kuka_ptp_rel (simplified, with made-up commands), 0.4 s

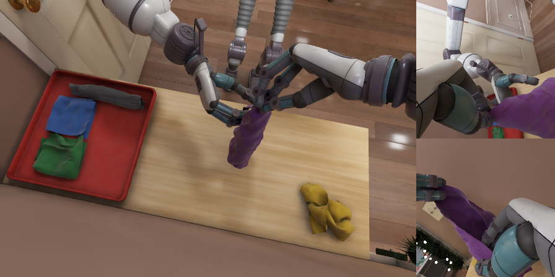R joints 112 65 -103 121 141 14 22, 710 -89 219, 13 97 -19, 99 -13 0, 20, tips 22 38 153, 30 78 154, 6 78 155. L joints 121 27 -73 80 131 -78 -110, 767 -80 363, 31 -56 -77, 87 49 -1, 0, tips 20 -51 154, 31 -63 155, 7 -61 153. Torso joints 401. Base. Camera 980 -177 765, -29 -1 -96, -14 99 3

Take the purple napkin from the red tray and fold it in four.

R: PTP_REL {A1 -4.27, A2 0.25, A3 3.03, A4 -0.62, A5 -4.03, A6 -1.59, A7 2.26}
R: GRIP(13.6)
R: SET_thumb({thumb_x 0.1, thumb_y 2.3, thumb_z -0.1})
R: SET_index({index_x -0.1, index_y -1.4, index_z -0.4})
R: SET_middle({middle_x 0.0, middle_y -2.3, middle_z -0.5})
